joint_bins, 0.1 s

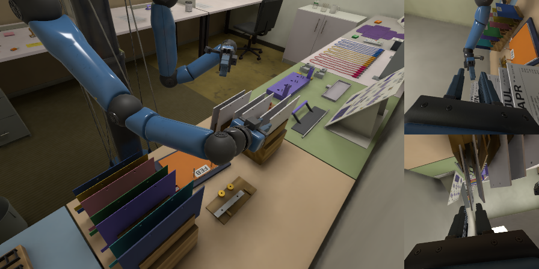R joints -13 45 57 73 -83 -71, 657 133 235, -4 97 -26, -100 -3 6, 21. L joints 54 -6 130 101 -106 35, 374 263 271, 58 -82 0, 0 0 -100, 32. Torso joints 675. Base. Camera 869 -364 656, -50 53 -68, 70 72 5

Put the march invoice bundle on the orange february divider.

127 128 127 128 129 128 56 128 128 128 128 128 128 86 128 128 128 128
